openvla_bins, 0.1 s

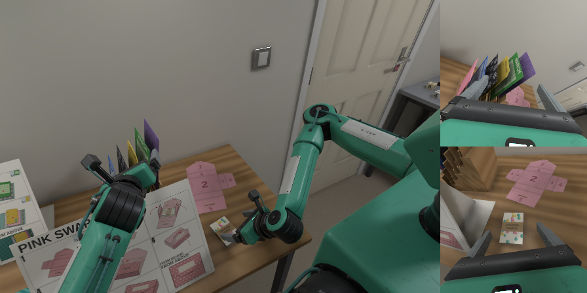R 50 249 823, -55 24 80, 65 -48 59, 100. L -217 48 659, -17 -32 93, 87 -49 -1, 110. Base. Camera 781, -1 -78 -62

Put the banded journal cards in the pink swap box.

124 134 134 128 128 128 232 128 128 128 128 128 128 255 128 128 128
